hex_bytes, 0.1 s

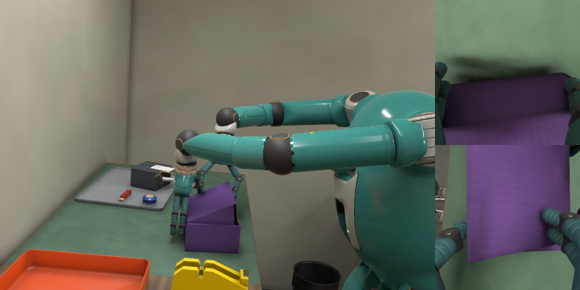R 38 436 1269, -5 90 -42, -99 -11 -11, 84, tips 0 -52 145, 12 46 147, -12 53 145. L -68 498 1196, -5 99 14, 3 -14 99, 126, tips 0 76 145, 12 -74 147, -12 -74 147. Base. Camera 548, 2 22 97, 100 -8 0

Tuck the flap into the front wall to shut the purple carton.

7F07E48348008008004688007E47FF800817801800800800800800800800800800000800800800800800800800800800800800800
